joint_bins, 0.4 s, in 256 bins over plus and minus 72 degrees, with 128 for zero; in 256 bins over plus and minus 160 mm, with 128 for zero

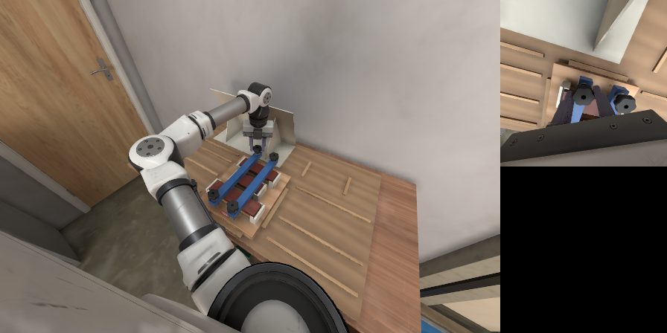R joints -63 99 87 89 81 93 139, 769 170 137, 0 0 -100, 25 -97 0, 37. Torso joints 617. Base. Camera 246 26 589, 66 22 -72, 32 -95 0

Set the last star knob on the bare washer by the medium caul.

128 127 127 128 129 129 166 111 128 128 128 128
